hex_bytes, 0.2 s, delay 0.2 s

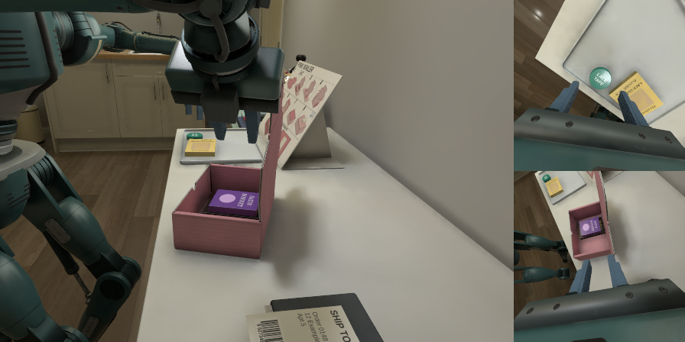R -21 124 426, 7 77 64, 99 3 -15, 30. L -204 285 1170, 0 100 0, 60 1 -80, 72. Base. Camera 1179, 1 39 92, 100 -3 0

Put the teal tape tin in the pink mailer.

800800800800800800B93806805949800800800584800800800
